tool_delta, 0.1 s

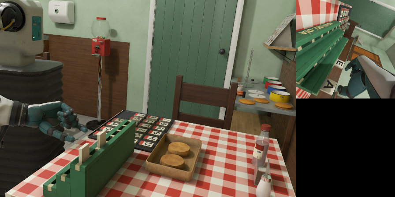R -174 313 653, 91 30 -27, 29 -1 96, 31, tips 15 15 125, 15 79 126, 7 44 72, -10 42 63, -22 40 57. Base. Camera 498, 2 29 96, 100 -7 0

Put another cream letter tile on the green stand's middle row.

R516551500495518501499t500499500i500501500m500500502r500500501l500500502 B500500500
